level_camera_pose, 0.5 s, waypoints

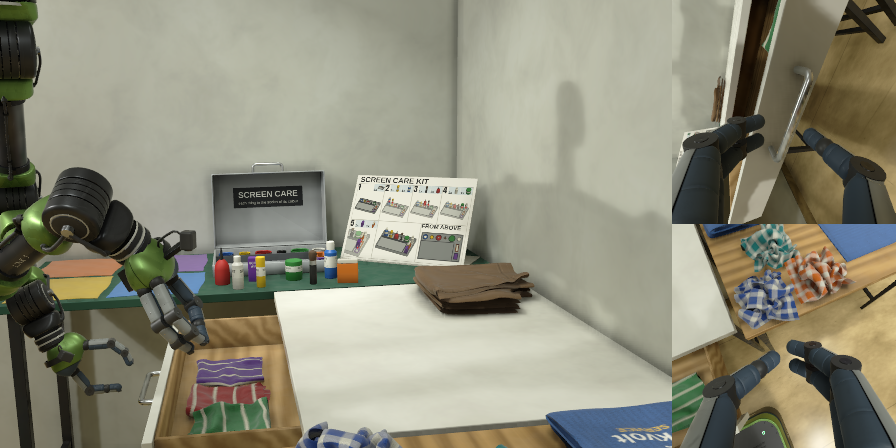R -199 317 958, 53 83 -17, -23 -5 -97, 8, tips 0 -13 146, 12 11 147, -12 12 147. L -466 560 1461, 88 44 14, -40 88 -27, 42, tips 0 30 146, 12 -29 146, -12 -29 147. Base. Camera 1326, 0 17 99, 100 2 0
R450579490553583483477495403008t500500500i500500500m500500500 L383640615588544514460588473042t500500500i500500500m500500500 B500500500

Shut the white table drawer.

L384646618594531512470595495042
